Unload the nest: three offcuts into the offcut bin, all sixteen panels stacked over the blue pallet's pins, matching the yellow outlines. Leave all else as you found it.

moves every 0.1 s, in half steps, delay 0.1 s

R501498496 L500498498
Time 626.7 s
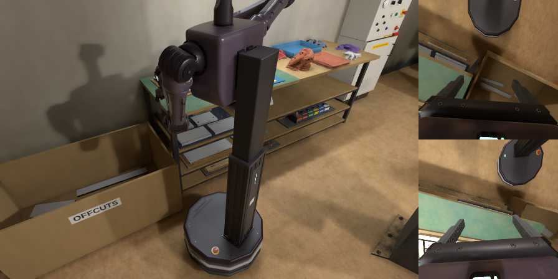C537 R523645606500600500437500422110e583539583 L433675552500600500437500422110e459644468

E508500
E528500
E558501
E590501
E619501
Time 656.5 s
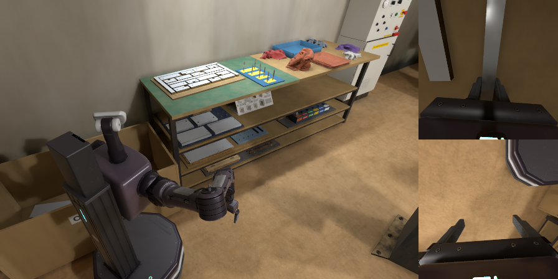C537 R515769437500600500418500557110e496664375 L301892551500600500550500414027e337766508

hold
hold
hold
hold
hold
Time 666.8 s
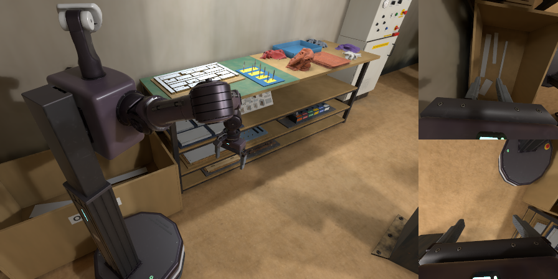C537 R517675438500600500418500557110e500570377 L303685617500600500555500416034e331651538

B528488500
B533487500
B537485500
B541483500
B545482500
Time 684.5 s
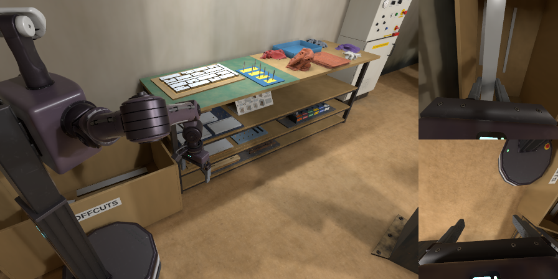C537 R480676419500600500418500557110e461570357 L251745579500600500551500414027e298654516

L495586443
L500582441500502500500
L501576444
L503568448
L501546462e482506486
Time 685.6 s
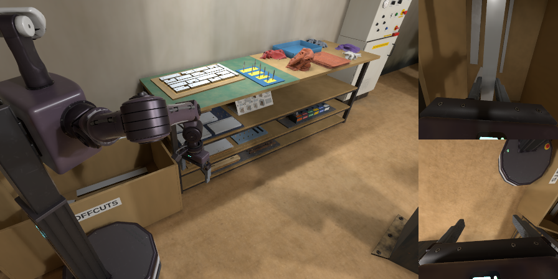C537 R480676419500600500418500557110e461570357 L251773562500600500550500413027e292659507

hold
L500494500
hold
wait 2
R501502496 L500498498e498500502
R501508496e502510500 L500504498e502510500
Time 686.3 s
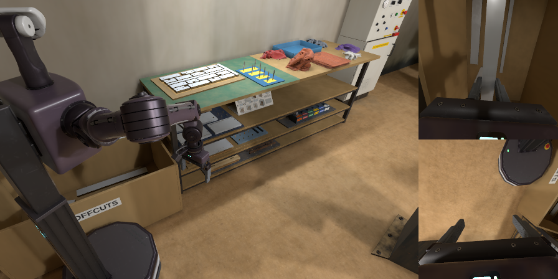C537 R480676419500600500418500557110e461570357 L251773562500600500550500414027e292659508

R500518498e502520500 L498514498e504520501
R500528498e502530500 L500524498e502528502
R500536498e502538500 L500532498e500536502
R500544498e504544501 L500540498e493534505
R498550498e506550503 L500548498e476522511
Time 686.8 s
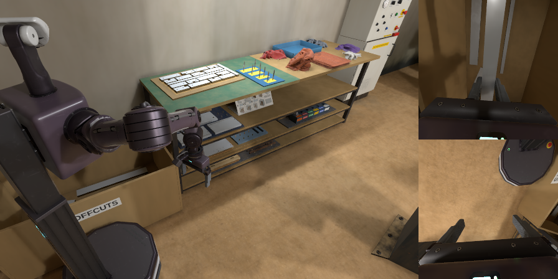C537 R480685419500600500418500557110e461579357 L251781562500600500550500414027e292667508

R499552496e506550501 L500548498e474522511
R501548496e506548501 L500546498e485532504
R500544498e502546500 L500540498e498542502
R500544498e502546502 L500540498e500542500
R500544498e502546500 L502540498e500542500
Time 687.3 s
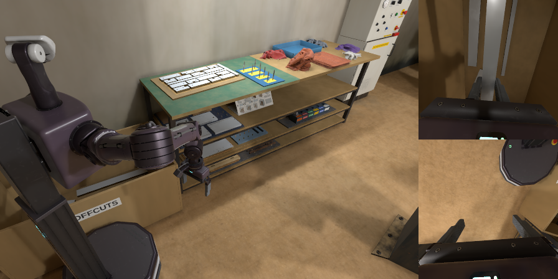C537 R480698419500600500418500557110e462592357 L251795562500600500550500414027e288677509

R500540498e502544500 L500536498e504544501
R501540496e502542500 L500536498e504540503
R501542496e502544500 L500538498e500540502
R500544498e502546500 L500540498e498540502
R500542498e502544500 L500540498e500542502
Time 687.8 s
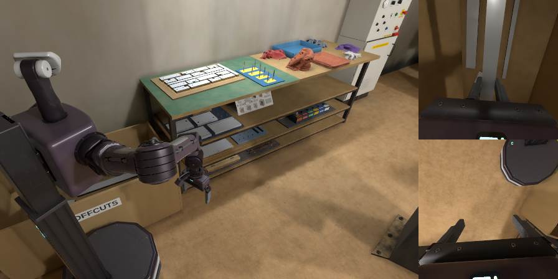C537 R480710419500600500418500557110e462604357 L251807562500600500550500414027e288689509

R500542498e502544500 L500538500e504544503
R500544498e502546500 L500540498e502544502
R500546498e502546500 L502542498e500542502
R501544496e502546500 L500540498e500542500
R501542496e502544500 L500536498e502542500
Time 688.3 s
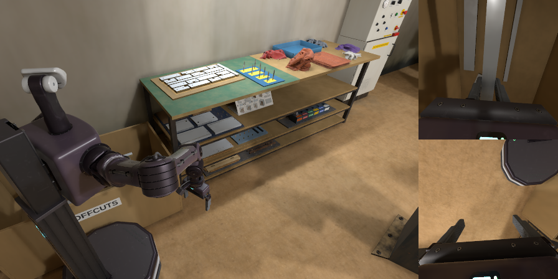C537 R480722419500600500418500557110e462616357 L251819562500600500550500414027e288701509

R500540498e502544500 L500536498e502540502
R500542498e502544500 L500538500e502542502
R500540498e500544500 L500536500e508548501
R498534498e498540500 L500530498e525562493
R498524498e496532499 L500522498e527556491
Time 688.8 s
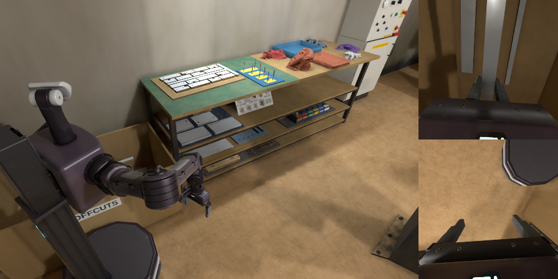C537 R480733419500600500418500557110e461627357 L251830562500600500550500413027e291715508

R500516498e500520500 L501514496e508526497
Le498502502
hold
hold
hold
hold
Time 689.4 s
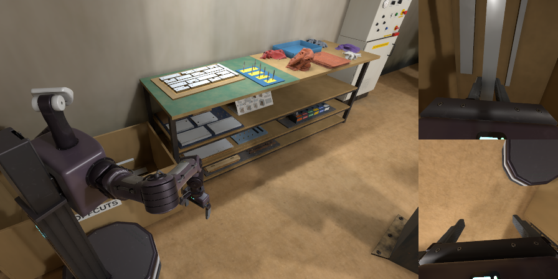C537 R480735419500600500418500557110e461629357 L251832562500600500550500414027e292719508

R500506498 L500500498e500504502
R500514498e502516500 L500510498e504516501
R500524498e502526500 L502520500e502526500
R500532498e502534500 L500530498e500532502
R500540498e502542500 L500538498e496534503
R498548498e504546503 L500544500e483528508
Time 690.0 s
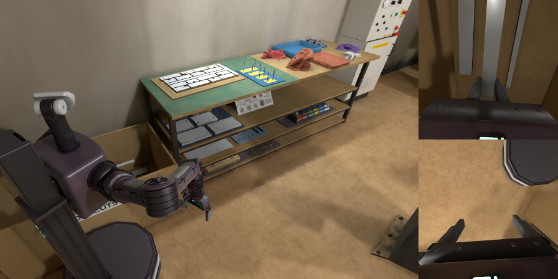C537 R480741419500600500418500557110e461637357 L251838562500600500550500414027e292726508

R500554498e506550503 L500548500e472520511
R500550498e506548503 L500546498e481526508
R500544498e502546500 L500540498e496538501
R500540498e502544500 L500536500e502542500
R500542498e502544500 L502538498e502542502
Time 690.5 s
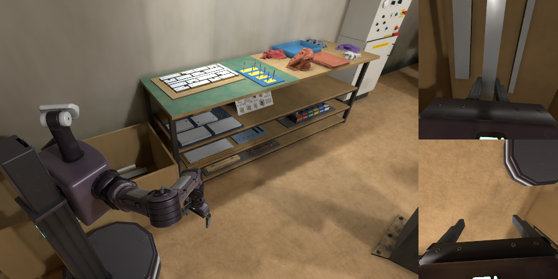C537 R480755419500600500418500557110e462650357 L251851562500600500550500414027e288735509

R500542498e502544500 L500540498e502542502
R500542498e502544500 L500540498e502542502
R500544498e502544500 L500540500e500542500
R500544498e502546500 L500540500e500542500
R500544498e502546500 L498538498e502542502
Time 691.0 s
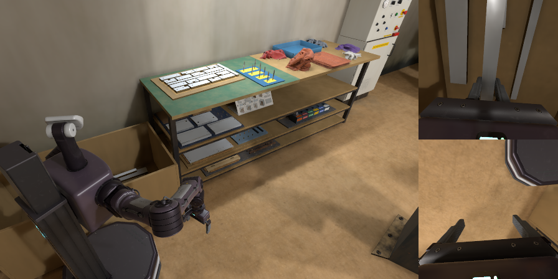C537 R480767419500600500418500557110e462662357 L251864562500600500550500414027e288747509

R498542498e502544500 L500538500e504544503
R498546498e502546500 L502542500e500542500
R500544498e502546500 L500540498e502544500
R500544498e502546500 L498538498e502542502
R500544498e502546502 L502542500e498540502
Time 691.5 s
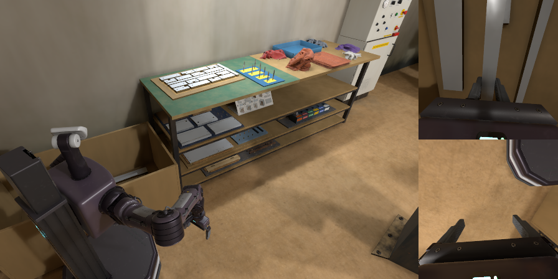C537 R480779419500600500418500557110e462674357 L251876562500600500550500413027e288760509

R500544500e502546502 L500542498e498542500
R500542500e502544500 L500538498e504544501
R500542498e502544500 L502538500e504542501
R500538498e500542500 L500534500e512550498
R500530498e496536499 L498526498e529564492
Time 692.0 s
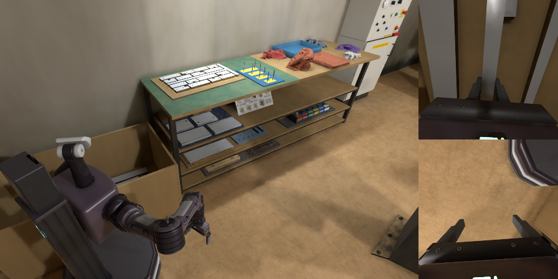C537 R480791419500600500418500557110e462686357 L251888562500600500550500413027e289773508

R500520498e496524499 L502516498e519542494
R500510498e500512500 L502506498e504512501
hold
hold
hold
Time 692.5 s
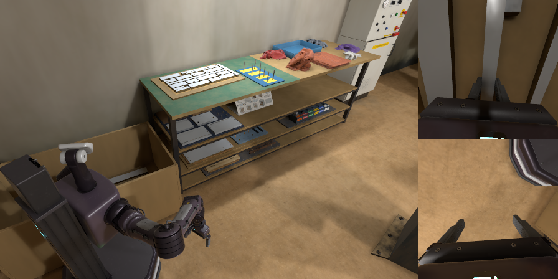C537 R480794419500600500418500557110e461689357 L251891562500600500550500414027e292778508

L500498498500500500519
hold
L500498498
hold
hold
hold
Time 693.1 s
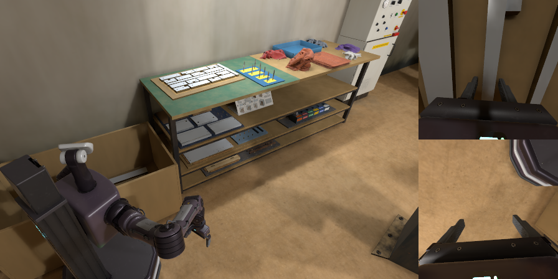C537 R480795419500600500418500557110e461689357 L251891562500600500550500414046e292778508

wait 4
L500500500
hold
hold
hold
R500496500 L502496500e500496500
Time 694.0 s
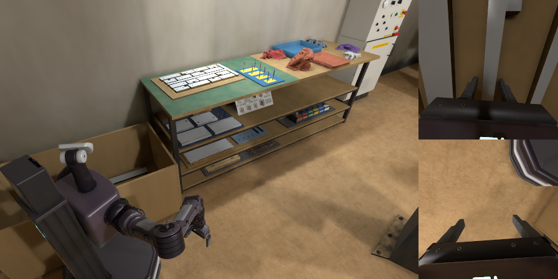C537 R480795419500600500418500557110e461689357 L251892562500600500550500413046e291778508

R500488500e502492500 L502488500e500488502
R500478498e502480500 L500478498e500478500
R500470498e502470500 L500466500e500468500
R498460498e500462500 L500458498e504464499
R498452498e498456500 L500450498e515470496
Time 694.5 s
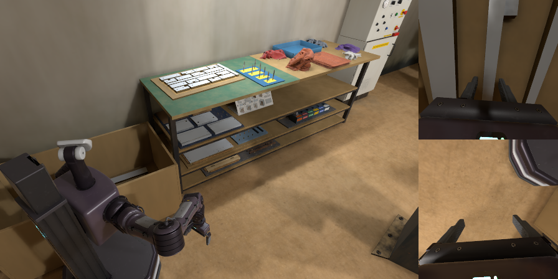C537 R480788419500600500418500557110e461682357 L251885562500600500550500414046e292771508

R500450498e498456500 L502448498e519470494
R500452498e500458500 L500450500e510464497
R500458498e502460500 L500456498e502458500
R500458498e502460502 L500458498e498456502
R500458500e502460502 L500458500e498456502
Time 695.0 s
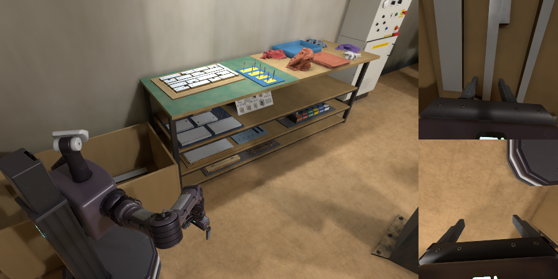C537 R480775419500600500418500557110e460670356 L251872562500600500550500413046e294761507

R500460500e502460502 L500458500e498458502
R498460498e502462500 L500458500e500460500
R498462498e502462500 L500460500e498458500
R500460498e502460500 L500458498e500460500
R500458498e502460500 L500456498e502460500
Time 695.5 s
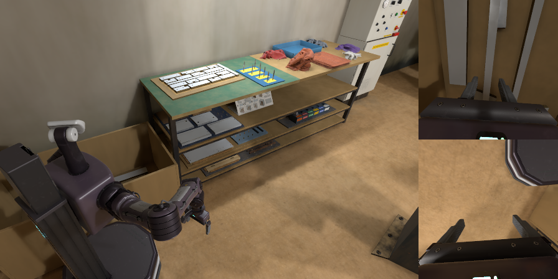C537 R480764419500600500418500557110e460659356 L251861562500600500550500414046e294750507

R500458498e502460500 L500456500e502458500
R498460498e502460502 L500458500e500458502
R500460498e502462502 L500460498e498458502
R500462500e504462501 L500460498e496458501
R500460500e502462500 L500458500e498458500
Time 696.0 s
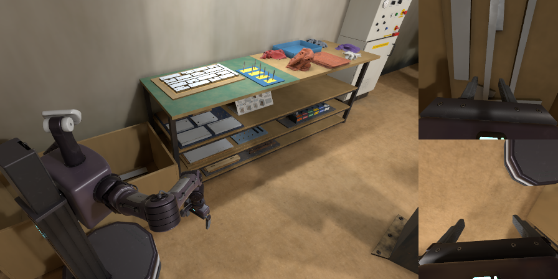C537 R480753419500600500418500557110e460648356 L251850562500600500550500413046e294739507

R500458498e502460500 L500456500e500460500
R500458498e502460500 L500458498e500458500
R498462498e504462503 L500462498e494454501
R498470498e508466503 L500470498e479444505
R500480498e506476503 L500478500e479456507
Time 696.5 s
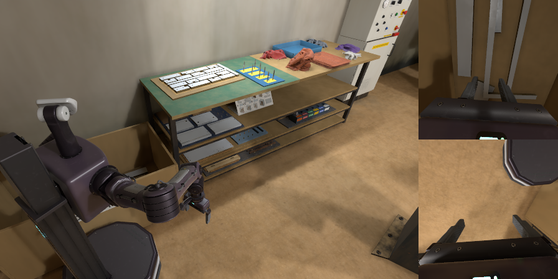C537 R480742419500600500418500557110e461637357 L251839562500600500550500413046e292726508

Le492482503
hold
hold
hold
hold
L500496498
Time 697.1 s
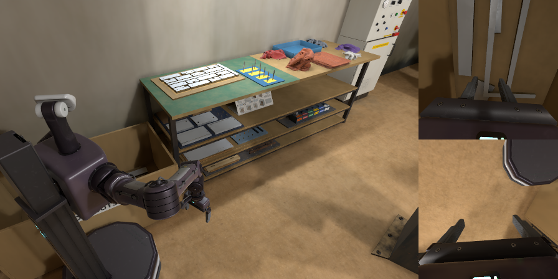C537 R480741419500600500418500557110e461636357 L251838562500600500550500413046e291724508

R498494498 L500492498e500496500
R500486498e502488500 L500486498e498484502
R500476498e502478500 L498474500e498474502
R500466498e502468502 L500466498e500466502
R498456498e500460500 L500456498e508466499
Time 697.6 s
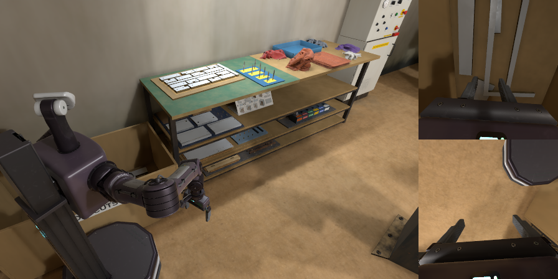C537 R480738419500600500418500557110e461631357 L251835562500600500550500413046e291720508

R498450498e498456500 L500446498e521472495
R500450498e498456500 L502448498e517468496
R500454498e500458500 L500452500e506462499
R500460498e504462501 L500458500e498458502
R500460498e504462503 L500460498e498458502
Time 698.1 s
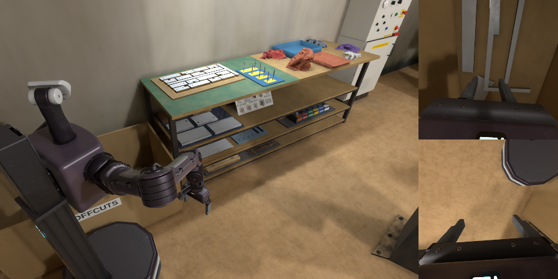C537 R480725419500600500418500557110e460619356 L251822562500600500550500413046e294710507

R500458498e502460502 L500458498e500460500
R498460498e502462500 L500458498e498458500
R498460498e502462500 L500458498e498456502
R500458498e502460502 L498456500e500458502
R500460498e502460502 L500458500e500460500
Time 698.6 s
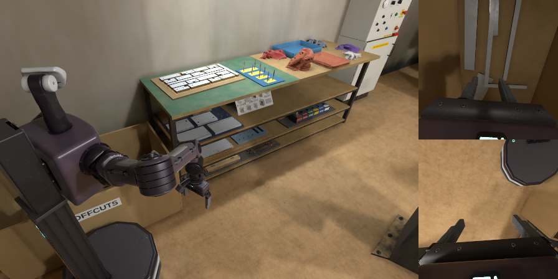C537 R480714419500600500418500557110e460608356 L251811562500600500550500413046e294699507

R498460498e502462500 L500458498e500460500
R498458498e502462500 L500458498e502460500
R500460498e502462502 L500460500e498458502
R500462498e504462503 L500460498e498458502
R500460498e504462501 L500458498e500458500
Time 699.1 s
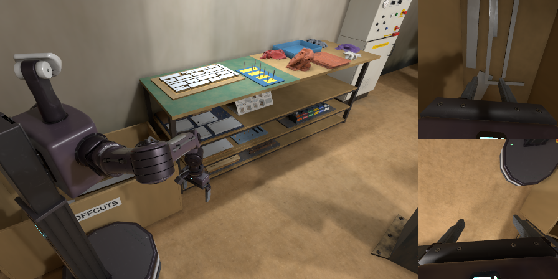C537 R480703419500600500418500557110e460597356 L251800562500600500550500414046e294688507

R500458498e502460500 L500456498e502458500
R500460498e502460502 L500458498e498458502
R498458498e502460500 L500458500e500460500
R498460498e502464500 L500460498e498458502
R500468498e506466503 L500468498e485450504
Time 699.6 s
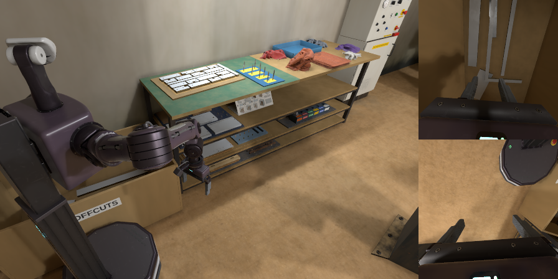C537 R480691419500600500418500557110e460586356 L251788562500600500550500414046e294677507

R500480498e508476503 L500478500e477452507
Re506490503 L500488498e487474504
hold
R500498498
hold
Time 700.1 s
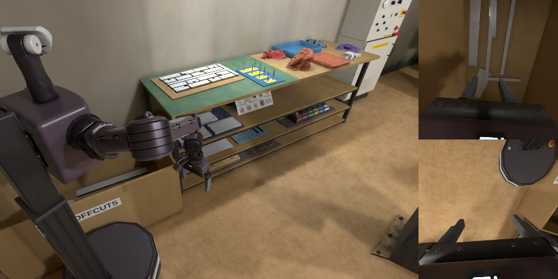C537 R480688419500600500418500557110e461582357 L251785562500600500550500413046e291670508

hold
L505488509500500500482e512508498
L511474524e525512497
L523456543
L530440560
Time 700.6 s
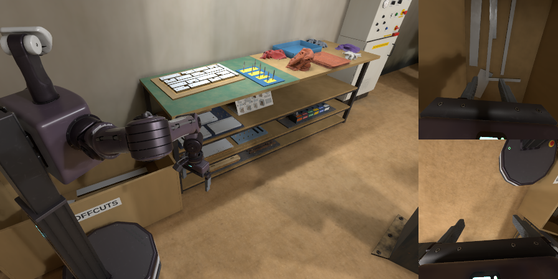C537 R480688419500600500418500557110e461582357 L253781566500600500550500413046e295672508

L535430569
L537428569
L542428566
L544426564
L547426561
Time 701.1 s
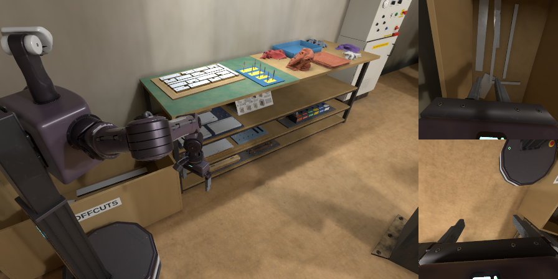C537 R480688419500600500418500557110e461582357 L263763584500600500550500413028e302666517

L549426557
L554426553
L558426550
L561424546500498498500
L563424543
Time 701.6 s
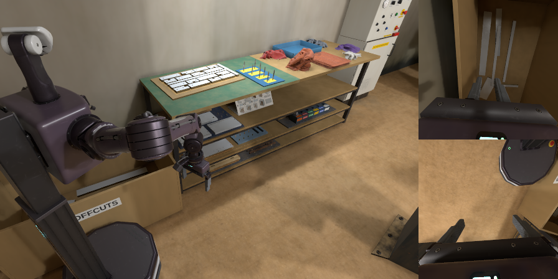C537 R480688419500600500418500557110e461582357 L278743600500600500550500414028e308658524

L566424539500498500500
L566424535
L569424531500498500500
L569424527e528470516
L570422523500498500500
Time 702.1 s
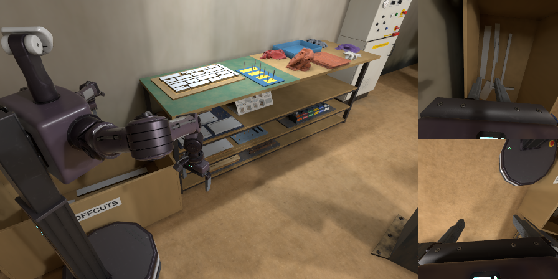C537 R480688419500600500418500557110e461582357 L297722611500600500552500415028e316650530

L572422520
L573424516500498498500
L573424510
L574424506500498500500e534450515
L574424504500498500500e537446513
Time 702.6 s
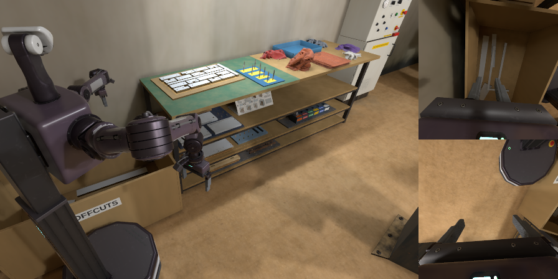C537 R480688419500600500418500557110e461582357 L317702616500600500553500415028e325640533

L568428503500498500500e533452508
L561436500
L542452500
L527472497
L510488497
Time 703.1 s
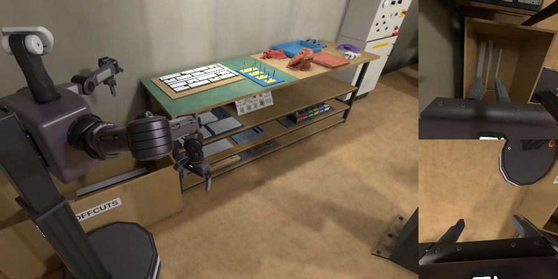C537 R480688419500600500418500557110e461582357 L333686617500600500554500416028e331630535

L500496498500498500500
hold
L499498496
hold
L499498496
B502499500
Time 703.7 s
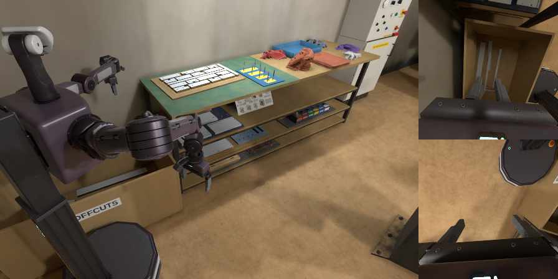C537 R480688419500600500418500557110e461582357 L334685617500600500555500417028e332629535

B507497500
B512494500
B517491500
B521489500
B525487500
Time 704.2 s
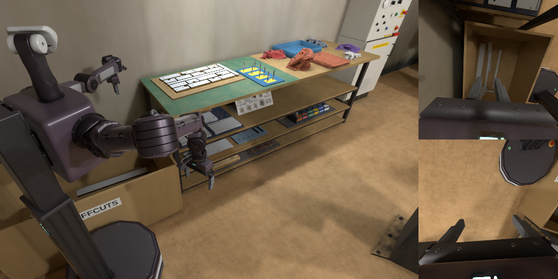C537 R486688422500600500418500557110e468582360 L339685620500600500555500417028e339629539

B529485500
B533483500
B537482500
B541480500
B544478500
